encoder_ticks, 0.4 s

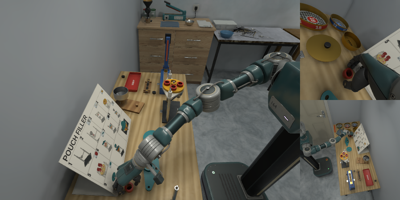R joints 74 -15 -91 25 -116 43 -154, 714 184 28, 0 -1 -100, 92 39 0, 46, tips 15 17 124, 24 77 125, 6 78 125, -10 40 66, -21 39 60. Torso joints 632. Base. Camera 639 461 734, -3 -76 -65, -100 3 0
2896,1882,1018,2338,729,2543,299,46,15,17,124,24,77,125,6,78,125,-10,40,66,-21,39,60,632,0,0,2048

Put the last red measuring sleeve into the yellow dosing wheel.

2896,1882,1017,2339,727,2542,302,35,15,23,124,24,72,125,6,74,125,-10,40,66,-21,39,59,632,0,0,2048
